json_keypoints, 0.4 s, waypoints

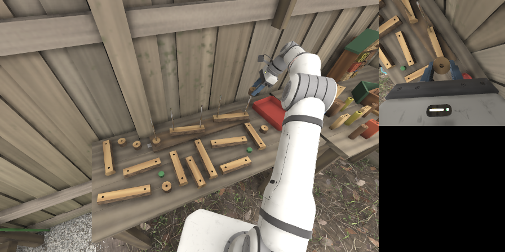R 761 39 217, -5 42 -91, 99 13 0, 38. Base. Head 16 48. Camera -1 172 713, 64 18 -74, 27 -96 0
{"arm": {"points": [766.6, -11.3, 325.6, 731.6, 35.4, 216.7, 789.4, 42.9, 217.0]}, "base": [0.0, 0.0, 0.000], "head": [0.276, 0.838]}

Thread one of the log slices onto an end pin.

{"arm": {"points": [767.2, -11.2, 262.3, 737.6, 36.2, 153.5, 784.6, 42.3, 153.7]}, "base": [-0.3, 0.0, 0.000], "head": [0.274, 0.838]}
